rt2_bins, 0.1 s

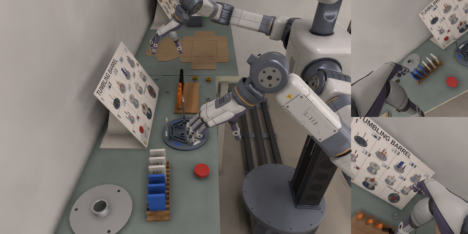R 620 -85 256, 0 1 -100, 100 0 0, 96, tips 15 -12 123, 21 106 124, 4 106 125, -13 107 122, -28 104 102. L 428 462 287, 0 1 -100, -100 0 0, 96, tips 15 12 123, 21 -106 124, 4 -106 125, -13 -107 122, -28 -104 102. Base. Camera 455 974 771, 11 -77 -63, -99 -10 -5

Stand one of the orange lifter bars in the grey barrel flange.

0 128 128 128 128 128 128 0 128 128 128 128 128 128 128 128 128 128 128 128 128 128 128 128 128 128 128 128 128 0 128 128 128 128 128 128 128 128 128 128 128 128 128 128 128 128 147 128
